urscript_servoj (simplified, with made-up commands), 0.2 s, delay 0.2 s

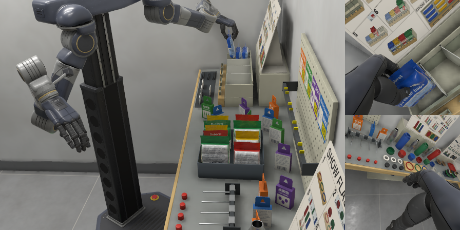R joints 104 37 -41 120 62 -109 -22, 290 -444 1109, 0 -1 -100, 100 0 0, 96, tips 15 -12 123, 21 106 124, 4 106 125, -13 107 122, -28 104 102. L joints 89 70 66 39 -13 -95 -98, 60 778 1023, 13 8 -99, -90 -41 -16, 8, tips 16 -36 124, 21 -59 125, 4 -59 124, -13 -56 122, -27 -56 109. Torso joints 697. Base. Camera 1200 -979 1708, -60 64 -48, 76 64 -9
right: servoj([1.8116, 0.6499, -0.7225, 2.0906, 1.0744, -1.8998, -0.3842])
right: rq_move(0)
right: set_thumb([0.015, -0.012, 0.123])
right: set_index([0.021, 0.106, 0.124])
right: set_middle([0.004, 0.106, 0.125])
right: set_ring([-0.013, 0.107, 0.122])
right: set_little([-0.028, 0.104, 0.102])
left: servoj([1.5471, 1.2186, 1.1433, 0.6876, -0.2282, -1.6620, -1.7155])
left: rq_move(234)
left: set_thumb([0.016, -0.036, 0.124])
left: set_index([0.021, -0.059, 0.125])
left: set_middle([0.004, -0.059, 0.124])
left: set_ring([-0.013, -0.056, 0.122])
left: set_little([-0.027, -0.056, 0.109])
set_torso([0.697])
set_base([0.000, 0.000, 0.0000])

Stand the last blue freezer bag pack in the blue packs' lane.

right: servoj([1.8118, 0.6498, -0.7226, 2.0896, 1.0743, -1.8994, -0.3849])
left: servoj([1.6155, 1.1752, 1.1159, 0.5106, -0.2232, -1.5431, -1.7720])
left: rq_move(255)
left: set_thumb([0.016, -0.046, 0.121])
left: set_index([0.020, -0.053, 0.123])
left: set_middle([0.004, -0.058, 0.124])
left: set_ring([-0.013, -0.054, 0.121])
left: set_little([-0.027, -0.057, 0.109])
set_base([0.000, 0.000, -0.0001])
